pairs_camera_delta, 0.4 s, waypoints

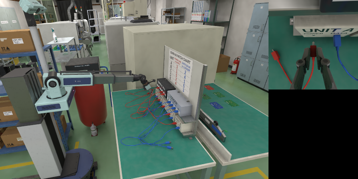R 194 40 1701, 52 71 48, 21 43 -88, 14. Base. Camera 861, -4 -90 -44

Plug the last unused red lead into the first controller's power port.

position x=+27 y=-4 z=+3 rotation rx=+0.3 ry=+0.1 rz=-0.2 grip=-14 | base forward=+0 left=+0 turn_left=+0.0
